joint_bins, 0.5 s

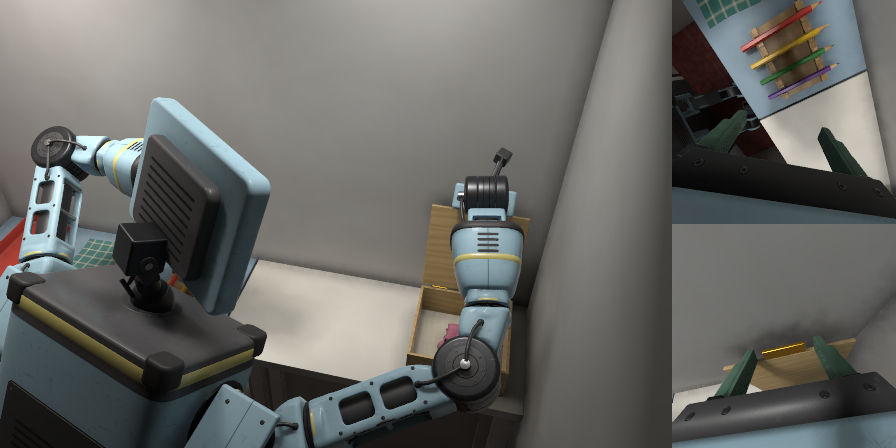R joints 147 50 -90 74 -87 64 -171, 707 -345 302, 72 23 -66, 29 -96 -1, 78. L joints 155 38 -95 124 119 -88 153, 373 129 163, 0 0 -100, 93 -37 0, 100. Torso joints 326. Base. Camera -280 -633 1072, 64 42 -64, 54 -84 -1

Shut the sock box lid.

127 128 128 128 128 126 127 133 128 128 128 128 128 128 128 232 128 128 128 128
